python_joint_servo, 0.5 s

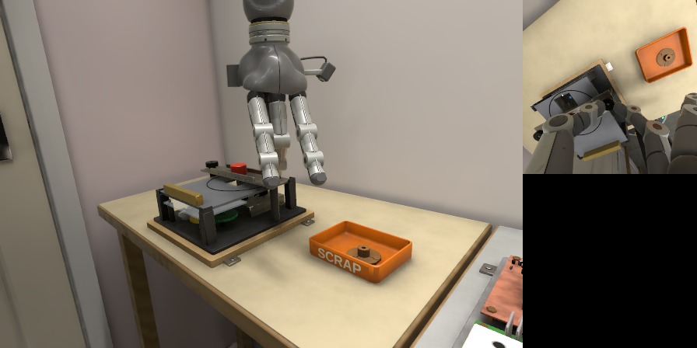R joints -36 30 -65 106 11 77 72, 546 -116 921, 1 5 -100, -70 -71 -4, 13, tips 0 -20 176, 30 122 159, 0 17 178, -30 124 157. Torso joints 625. Camera 138 -383 1028, 79 56 -25, 57 -82 -7
arm.servo_j([-0.634, 0.520, -1.142, 1.850, 0.196, 1.344, 1.251])
arm.gripper.move(0.013)
arm.move_thumb(0.000, -0.020, 0.176)
arm.move_index(0.030, 0.122, 0.159)
arm.move_middle(0.000, 0.017, 0.178)
arm.move_ring(-0.030, 0.124, 0.157)
torso.move(0.625)

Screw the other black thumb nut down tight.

arm.servo_j([-0.417, 0.390, -0.825, 1.838, 0.028, 1.260, 0.322])
arm.gripper.move(0.012)
arm.move_thumb(0.000, -0.019, 0.176)
arm.move_index(0.030, 0.125, 0.156)
